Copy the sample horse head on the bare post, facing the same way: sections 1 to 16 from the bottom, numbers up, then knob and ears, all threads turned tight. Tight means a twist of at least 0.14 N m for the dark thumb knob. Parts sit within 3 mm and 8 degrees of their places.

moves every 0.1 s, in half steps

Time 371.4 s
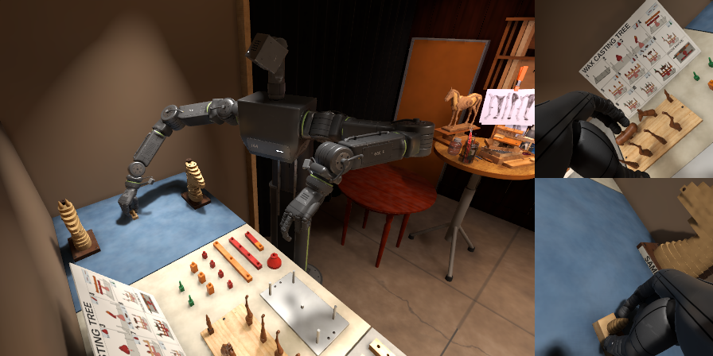C531 R345694504500600500466500406014t512521605i513558605m505537562r492534555l482533550e389605572 L516620387500600500580500560053t512493605i520428605m505428605r492467555l482467550e602579435

Rt500507500i500495500
Rt500507500
Rt500506500i500495500
Rt500505500i500495500
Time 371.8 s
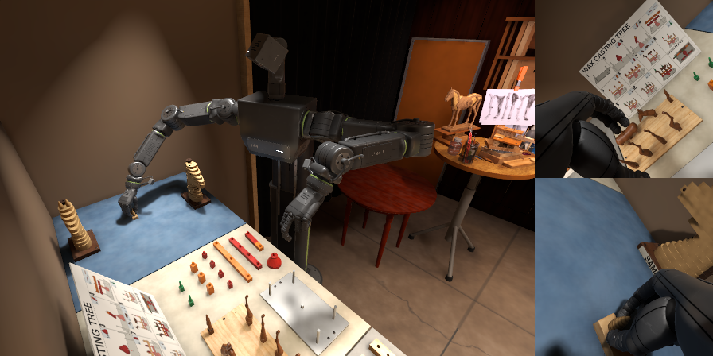C531 R345694504500600500466500406004t512528605i513553605m505537562r492534555l482533550e389605571 L516620387500600500580500560053t512493605i520428605m505428605r492467555l482467550e602579435

Rt500501499i500495500
Rt500504498i500498499
Rt501509497i501494497m500500499r500500499l500500499
Rt502514496i502490496m500500497r500500497l500500498
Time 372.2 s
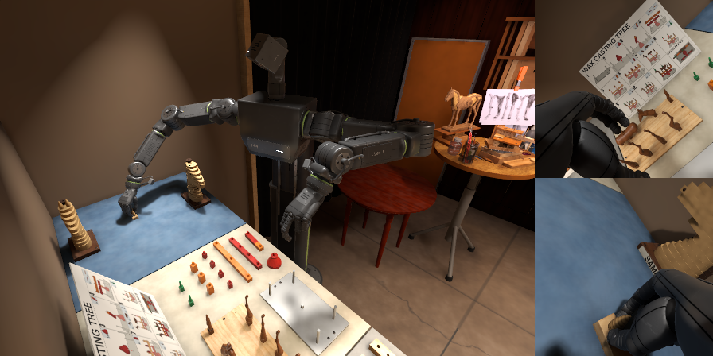C531 R345694504500600500466500406003t512529604i513551605m505537562r492534555l482533550e389605571 L516620387500600500580500560053t512493605i520428605m505428605r492467555l482467550e602579435

Rt502514496i502488496l501500498
Rm500500497l501501498
Rm500500497r500500498l501501498
Rr500500498
Rm500500497r500500498l500500498
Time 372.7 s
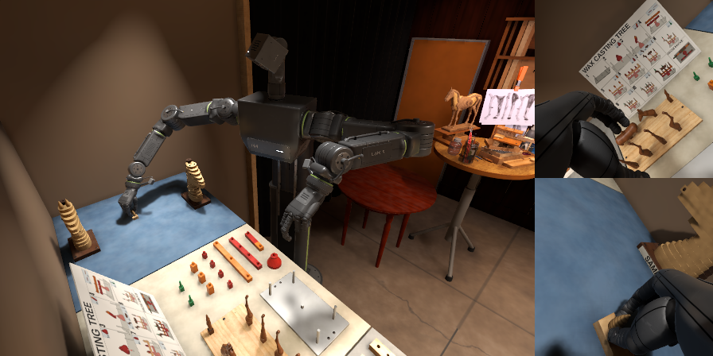C531 R345694504500600500466500406001t512530605i513551605m505537557r492534551l483534546e389605572 L516620387500600500580500560053t512493605i520428605m505428605r492467555l482467550e602579435

hold
Rm500500498r500500498l500500498
Rm500500498r500500498
hold
Rm500500498l500500499
Rt501506498i501495498m500500499
Rt500499500i500501500m500500501r500500501l500500501
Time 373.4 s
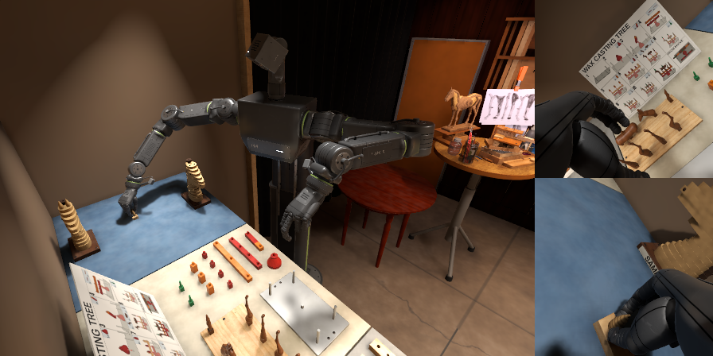C531 R345694504500600500466500406002t512530605i513551605m505537554r492534549l482534544e389605571 L516620388500600500580500560053t512493605i520428605m505428605r492467555l482467550e602579435

Rl500500501
Rt500499500i500502500
Rt500498500i500502500
Rt500497500i499503500
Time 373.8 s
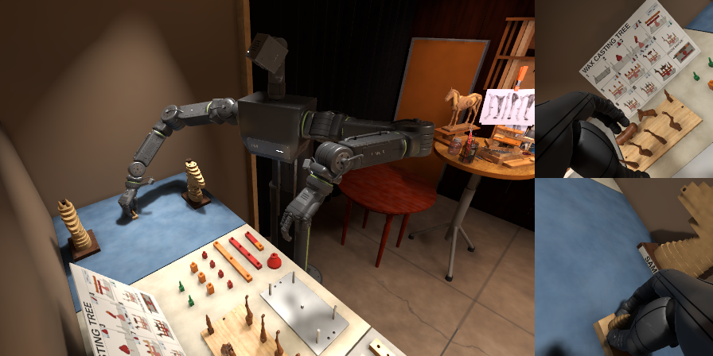C531 R345694504500600500466500406005t512527605i513553605m505537555r492533550l482534545e389605571 L516620387500600500580500560053t512493605i520428605m505428605r492467555l482467550e602579435

Rt500495500i499503500m500499502r500500502l500500501
Rm500498503r500500503l500499503
Ri500501500m500498504
Rl500500503
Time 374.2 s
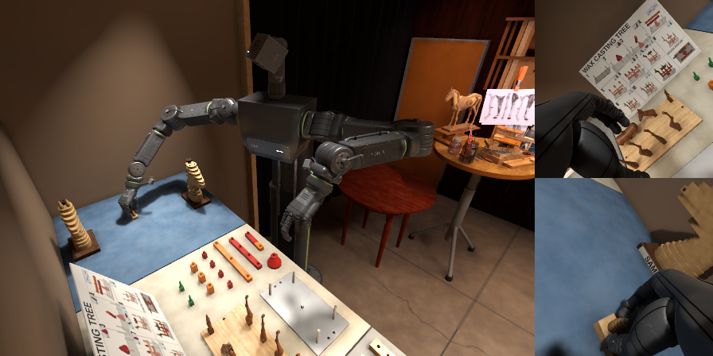C531 R345694504500600500466500406010t512523605i512556605m506535558r492533552l482533547e389605571 L516620387500600500580500560053t512493605i520428605m505428605r492467555l482467550e602579435

Rm500500502r500500502
Rm500500502
R503498501l500500501
R504498500t501502500m500502503r499500502l501500501
Rt500506500i500495500
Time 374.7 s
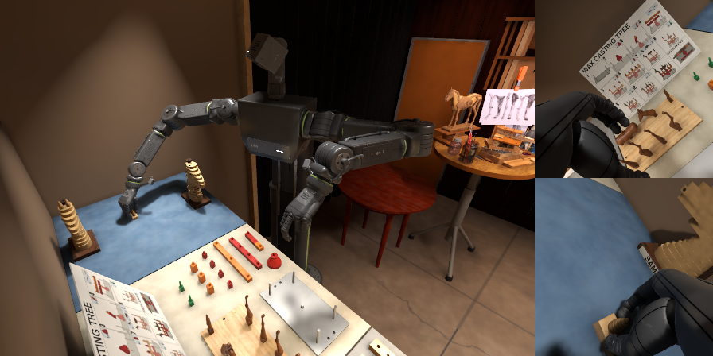C531 R345694504500600500466500406010t512523605i513556605m506535561r492533554l482533549e389605572 L516620387500600500580500560053t512493605i520428605m505428605r492467555l482467550e602579435

hold
Rt500506500i500495500
Rt501505500i501495500
Rt500502499i500498499
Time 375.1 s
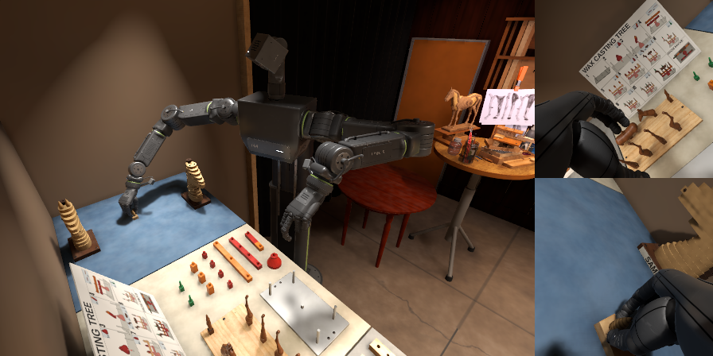C531 R345694504500600500466500406004t512528605i513552606m506537563r491533555l482533550e389605572 L516620387500600500580500560053t512493605i520428605m505428605r492467555l482467550e602579435

Rt501506498i501494498m500500499r500501499
Rt501511496i502490496m500500497r500500498l500500498
Rt501513495i502489496r500500497
Rt501512496m500500497
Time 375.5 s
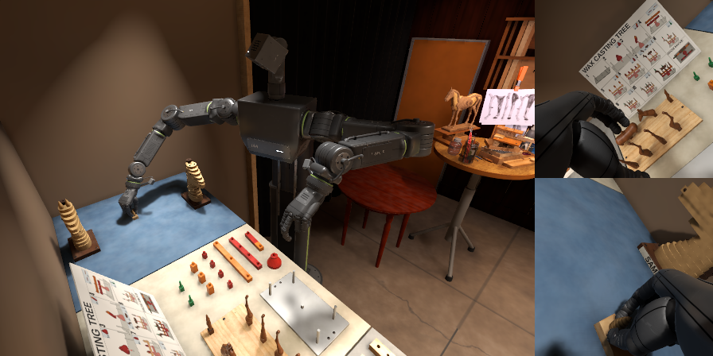C531 R345694504500600500466500406002t512529604i514550605m506537560r491533554l482533548e389605572 L516620387500600500580500560053t512493605i520428605m505428605r492467555l482467550e602579435

Rt501512496i501489496m500500497r500500498l501500498
Rr500500498
Rm500500497r500500498l501500498
hold
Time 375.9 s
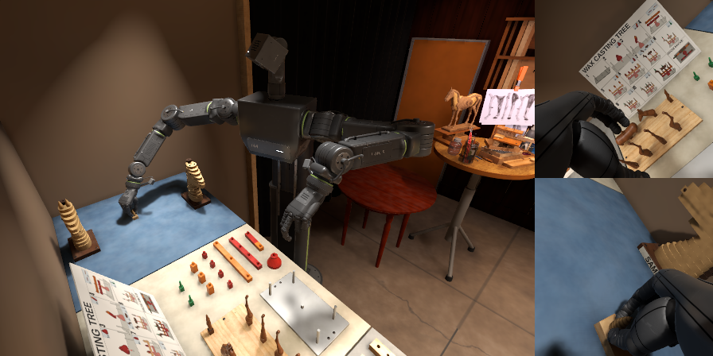C531 R345694504500600500466500406002t512529604i513550605m506537557r492533551l482533546e389605572 L516620387500600500580500560053t512493605i520428605m505428605r492467555l482467550e602579435

Rm500500497r500500498l500500498
hold
hold
R503464501m500501498r500501498l500501499
R505428502
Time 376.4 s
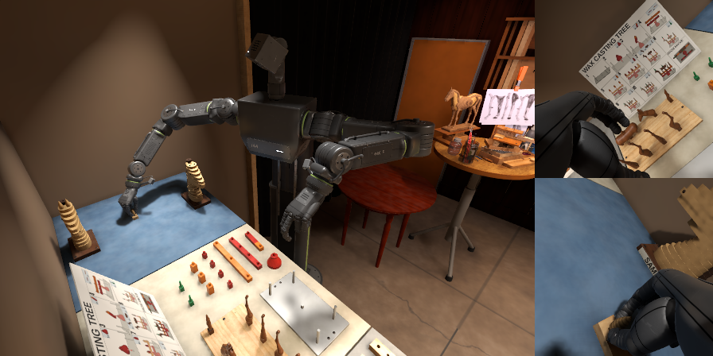C531 R345692504500600500466500406002t512529604i513550605m506538554r492534549l482534544e389605572 L516620387500600500580500560053t512493605i520428605m505428605r492467555l482467550e602579435

R517390508500490500500
R535370515499478498500
R559356525499460498500t502512496r500501499l500501499e529420566
R580350533499446498500e541420574
